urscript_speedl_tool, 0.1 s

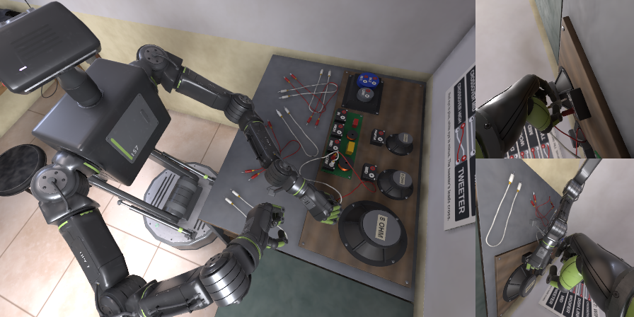R 56 584 120, 76 64 8, -20 12 97, 10, tips 17 29 106, 18 65 107, 6 44 74, -10 40 66, -21 39 60. L 244 738 202, 90 43 11, -14 4 99, 0, tips 19 -34 107, 19 -55 108, 7 -45 64, -10 -43 57, -22 -42 52. Base. Camera 807, -8 88 46, 100 9 0

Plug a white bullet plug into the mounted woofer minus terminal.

speedl(in_tool([0.000, 0.000, 0.000, 0.00, 0.00, 0.00]), a=5) # right
rq_move(227) # right
set_thumb([0.000, 0.000, 0.000]) # right
set_index([0.000, 0.000, 0.000]) # right
set_middle([0.000, 0.000, 0.000]) # right
set_ring([0.000, 0.000, 0.000]) # right
set_little([0.000, 0.000, 0.000]) # right
speedl(in_tool([0.020, 0.001, 0.012, 0.00, 0.00, 0.00]), a=5) # left
rq_move(255) # left
set_thumb([0.000, 0.000, 0.000]) # left
set_index([0.000, 0.000, 0.000]) # left
set_middle([0.000, 0.000, 0.000]) # left
set_ring([0.000, 0.000, 0.000]) # left
set_little([0.000, 0.000, 0.000]) # left
set_base([0.000, 0.000, 0.00])
